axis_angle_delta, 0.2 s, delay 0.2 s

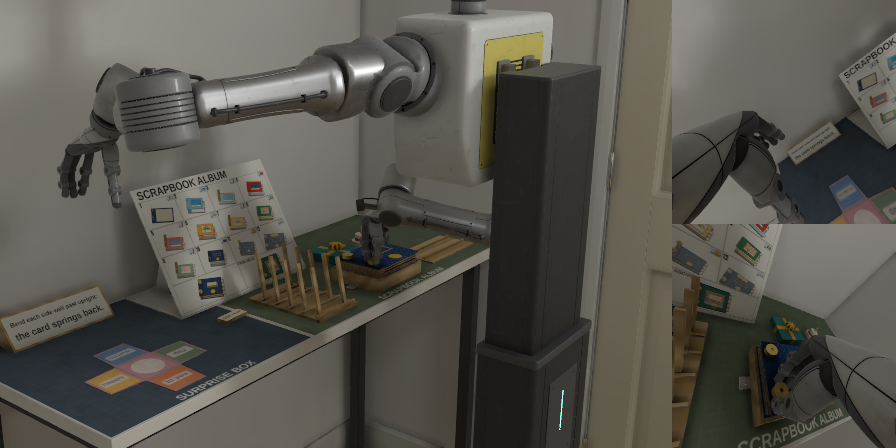R 412 -229 75, 0 2 -100, 81 -59 -1, 19, tips 16 33 134, 26 67 135, 7 69 135, -11 46 60. L 574 422 338, 0 0 -100, -100 0 0, 104, tips 9 10 133, 25 -112 135, 6 -113 135, -11 -113 131. Base. Camera -759 1417 766, 59 -76 -29, -79 -62 0

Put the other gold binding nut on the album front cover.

right position: 0.1 0.0 -0.1; rotation: -0.02 0.00 -1.00 42.0; gripper: 1.8; thumb: 0.0 0.0 0.0; index: 0.0 0.0 0.0; middle: 0.0 -0.1 0.0; ring: 0.0 0.0 0.1
left position: 0.1 -0.2 0.0
base: 0.0 0.0 0.0
